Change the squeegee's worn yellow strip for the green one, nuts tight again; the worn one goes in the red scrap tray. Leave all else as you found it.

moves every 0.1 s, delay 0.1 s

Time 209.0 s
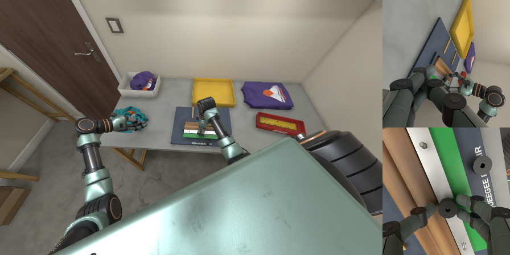C557 R519673355500600500484500401024t500478645i512520647m488520647e552626284 L438635348569550552540413530000t500472638i512476655m488480654e430620246

R500499498500462500500t500505500i500495500m500495500 Lt500493494
R500499499500484500500t500506498i500495498m500495498 Li500506500m500505499
Rt500517492i500486494m500487494 Lm500505498
R500499499500502500500t500527486i500479490m500479490 Lt500492494
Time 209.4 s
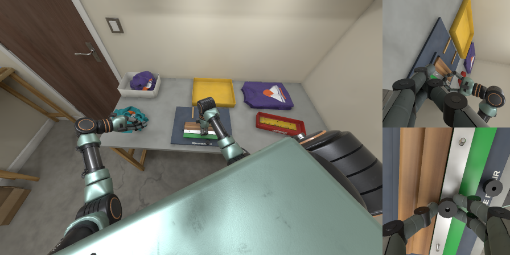C557 R519673355500600500518500402019t500481645i512517647m488517647e552626284 L438635348569550552540413530000t500472639i512475656m488480654e430620246

R501498499500519500500 Li500506499
R501498499500542500500t500529484i500477490m500477490 Lm500505499
R501498499500555500500t500530483i500477489m500475488 Lt500493494m500505500
R501498499500556500500 Li500507498
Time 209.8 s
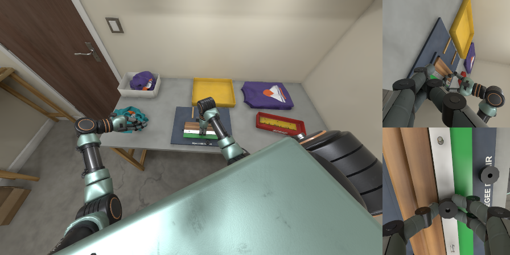C557 R519673355500600500467500405015t500484644i512516646m488517646e552626283 L438635348569550552540413530000t500472639i512475656m488480653e430620246

R501498499500557500500 Lt500493493m500505501
R501498498501557500500t500529483 Lm500505500
R501498498501558500500 Lt500492493
R500497498500557500500t500531481i500475488m500473487
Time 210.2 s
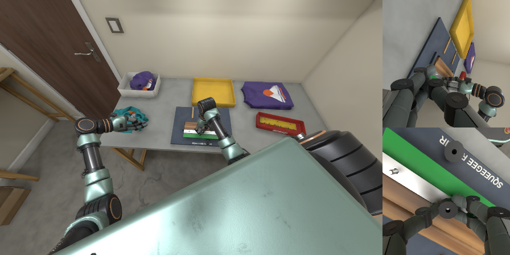C557 R520674355500600500407500462015t500484644i512516645m488517646e553626283 L438635348569550552540413530000t500473638i512477655m488480655e430620246

R500497498500557500500 Lt500493494i500506500m500506498
R500498498500558500500t500532481i500474488 Lt500491493
R500498498500557500500i500474487m500472486 Lt500492494i500506500
R500498499500558500500 Lt500491493i500506500
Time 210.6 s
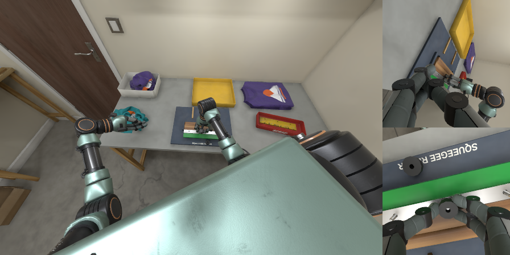C557 R520673354500600500406500535015t500484644i512516646m488517646e553626283 L438635348569550552540413530000t500473639i512476656m488481654e430620246

R500498499500558500500 Lt500493495
R499498499500558500500 Lt500492494i500506499
R499498498500557500500
R499498499500557500500 Lt500493495m500505498
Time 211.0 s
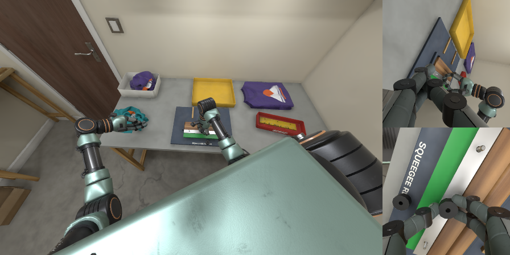C557 R519673354500600500475500597015t500484644i512516645m488516646e553626283 L438635348569550552540413530000t500472639i512476656m488481654e430620246

R499498499500557500500 Li500506498
R499498499500558500500
R499498499500557500500 Lt500494495m500505499
R499498499500557500500 Li500507499
